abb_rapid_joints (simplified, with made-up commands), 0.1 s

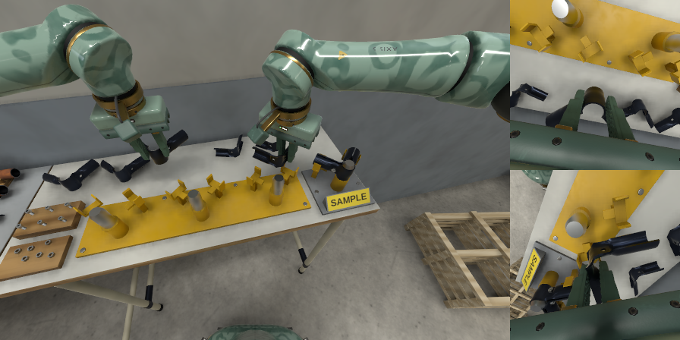R joints 111 22 -97 100 -123 107 -104, 494 -73 124, 11 -9 -99, 53 85 -1, 14. L joints 112 50 -94 113 -121 110 -140, 477 221 149, 8 1 -100, -22 97 0, 32. Torso joints 272. Base. Head 0 50. Camera 171 1 452, 64 0 -77, 0 -100 0
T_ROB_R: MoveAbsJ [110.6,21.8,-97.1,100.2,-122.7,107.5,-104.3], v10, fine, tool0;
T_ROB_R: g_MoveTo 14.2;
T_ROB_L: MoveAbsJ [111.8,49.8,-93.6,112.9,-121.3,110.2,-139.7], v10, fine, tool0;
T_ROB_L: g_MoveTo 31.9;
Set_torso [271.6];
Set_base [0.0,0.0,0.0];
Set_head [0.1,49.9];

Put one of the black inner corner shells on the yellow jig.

T_ROB_R: MoveAbsJ [110.3,21.1,-96.5,101.1,-122.7,107.4,-102.9], v100, fine, tool0;
T_ROB_R: g_MoveTo 8.2;
T_ROB_L: g_MoveTo 24.1;
